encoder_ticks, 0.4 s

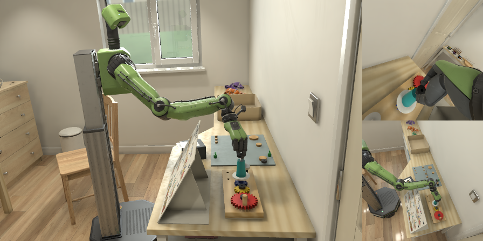R joints 40 44 55 -81 61, 525 -649 181, 2 -3 -100, 8 -100 4, 13, tips 15 27 124, 15 64 125, 6 46 63, -11 43 55. Torso joints 744. Base. Camera 119 -1747 737, 14 94 -32, 98 -17 -6
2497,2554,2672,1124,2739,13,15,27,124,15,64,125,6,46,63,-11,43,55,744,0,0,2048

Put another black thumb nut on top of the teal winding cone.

2493,2552,2663,1140,2739,0,16,41,121,17,50,121,6,45,63,-10,42,56,744,0,0,2048
